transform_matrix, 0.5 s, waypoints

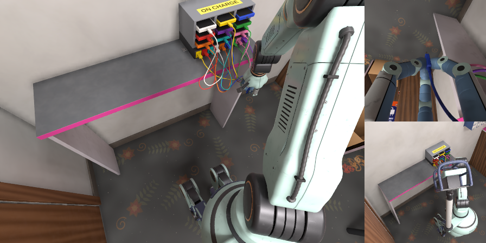R 352 -310 779, 8 -21 -97, 96 -25 14, 3, tips 0 -5 145, 7 11 146, -9 6 147. Base. Head -25 62. Camera 40 183 1389, 43 -20 -88, -42 -91 0
matrix: 0.275 0.958 0.081 0.352 0.944 -0.253 -0.213 -0.310 -0.184 0.135 -0.974 0.779; gripper: 0.003; thumb: 0.000 -0.005 0.145; index: 0.007 0.011 0.146; middle: -0.009 0.006 0.147
base: 0.000 0.000 0.000
head: -0.436 1.081

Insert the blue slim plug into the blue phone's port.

matrix: 0.268 0.950 0.159 0.369 0.963 -0.271 -0.005 -0.307 0.039 0.154 -0.987 0.988; gripper: 0.002; thumb: 0.000 0.010 0.136; index: -0.004 -0.005 0.137; middle: -0.008 0.005 0.147
head: -0.434 1.079
